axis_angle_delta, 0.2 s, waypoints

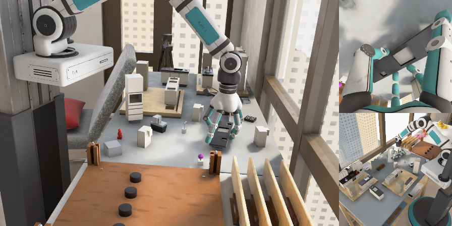R 653 116 20, 0 0 -100, 100 8 0, 59, tips 0 -37 146, 108 -35 134, 22 31 146, -22 31 146, -108 -35 134. Base. Camera 851 -969 518, -32 87 -37, 93 36 4

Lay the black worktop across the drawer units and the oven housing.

position: 0.1 -0.1 0.7; gripper: 4.4; thumb: 0.0 0.3 -0.1; index: -0.1 0.0 0.1; middle: -0.1 -0.2 -0.1; ring: 0.1 -0.2 -0.1; little: 0.1 0.0 0.1
base: 0.0 0.0 0.0
